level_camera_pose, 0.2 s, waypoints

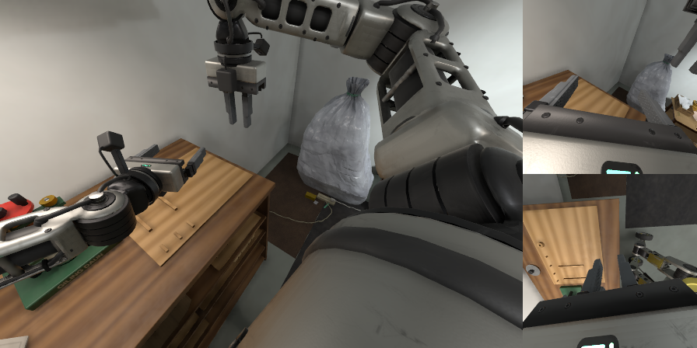R -51 202 394, -1 100 0, 91 0 -41, 28. L -199 257 344, 10 17 98, 100 0 -10, 108. Base. Head -44 44. Camera 501, 0 69 72, 100 0 0
R487551349499600500591500459028 L450564336510517598600500490108 B500500500 E500500

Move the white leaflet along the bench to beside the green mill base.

R487551349500600500591500459028 B500500467
